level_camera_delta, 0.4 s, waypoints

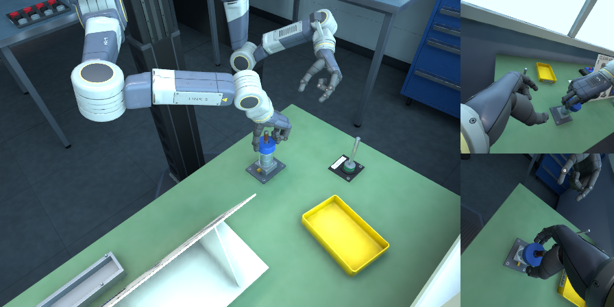R 58 637 628, -14 98 -11, 79 18 59, 58, tips 15 10 125, 24 83 125, 7 83 125, -10 41 65, -22 39 59. L 199 567 752, -61 58 -54, -66 0 75, 38, tips 15 -10 125, 15 -83 125, 6 -43 74, -10 -40 66, -21 -40 60. Base. Camera 751, -5 73 68, 100 7 0

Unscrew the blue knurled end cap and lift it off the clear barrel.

R500500501500575500499t500500500i500500500m500500500r500500501l501500501 L500500500500500500501t500500500i500500500m500500501r500500500l500500500 B500500500
